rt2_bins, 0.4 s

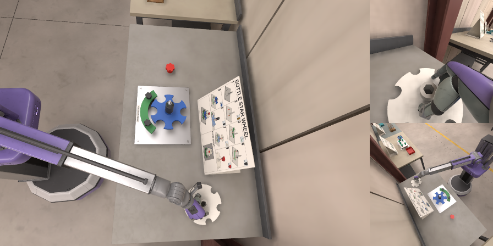R 907 -382 25, 44 16 -88, 34 -94 0, 43, tips 16 5 122, 15 90 122, 6 36 86, -8 31 78, -18 32 70. Base. Camera 702 -308 1054, 14 31 -94, 99 -9 12

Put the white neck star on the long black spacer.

0 128 128 128 128 128 128 184 128 138 128 128 117 128 128 128 128 128 128 128 128 128 128 128 128 128
